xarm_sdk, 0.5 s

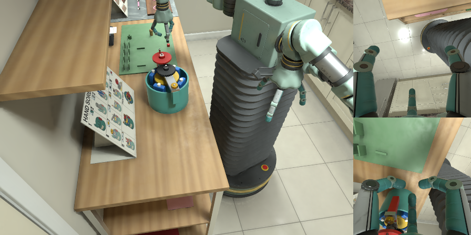R 332 -389 1066, 1 2 -100, -79 62 1, 30, tips 0 -23 132, 20 12 133, -20 11 133. L 276 345 1189, 0 0 -100, 1 -100 0, 142, tips 0 82 147, 71 -41 147, -71 -41 147. Base. Camera 823 716 1780, -29 -59 -75, -88 47 -3
right.set_servo_cartesian([332.3, -388.8, 1065.7, 179.5, 1.1, -128.1])
right.set_gripper_position(179)
right.move_thumb(0.0, -23.1, 132.4)
right.move_index(19.9, 11.6, 132.7)
right.move_middle(-19.6, 11.5, 132.7)
left.set_servo_cartesian([275.8, 345.0, 1188.8, 179.9, 0.2, 0.4])
left.set_gripper_position(850)
left.move_thumb(0.0, 82.1, 146.8)
left.move_index(71.1, -41.2, 146.5)
left.move_middle(-71.3, -41.1, 146.7)
base.move(0.0, 0.0, 0.0)

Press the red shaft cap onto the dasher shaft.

right.set_servo_cartesian([272.3, -496.7, 994.1, 179.8, 0.7, -128.6])
right.set_gripper_position(181)
right.move_thumb(0.0, -23.4, 133.1)
right.move_index(20.2, 11.7, 132.8)
right.move_middle(-20.1, 11.6, 133.0)
left.set_servo_cartesian([275.7, 344.8, 1188.8, 179.9, 0.1, 0.4])
left.move_thumb(0.0, 82.2, 147.0)
left.move_index(71.1, -41.1, 146.6)
left.move_middle(-71.2, -41.0, 146.8)
base.move(-0.1, -0.2, 0.0)
